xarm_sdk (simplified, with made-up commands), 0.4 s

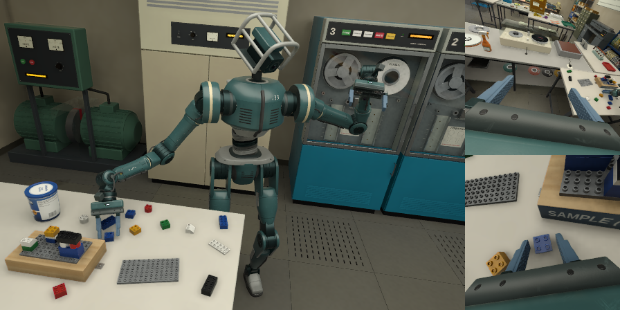R 387 -613 22, 64 6 -77, 10 -100 0, 52. L 330 356 513, 80 -42 -43, -45 -89 3, 110. Base. Camera 1333 -388 818, -87 20 -44, 19 98 7
right.set_servo_cartesian([387.0, -613.0, 22.1, 179.8, -39.9, 5.7])
right.set_gripper_position(403)
left.set_servo_cartesian([330.3, 356.0, 513.2, 176.0, -64.4, -23.4])
left.set_gripper_position(850)
base.move(0.0, 0.0, 0.0)

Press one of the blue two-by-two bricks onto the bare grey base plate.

right.set_servo_cartesian([386.9, -613.0, 21.9, 179.8, -39.9, 5.7])
right.set_gripper_position(108)
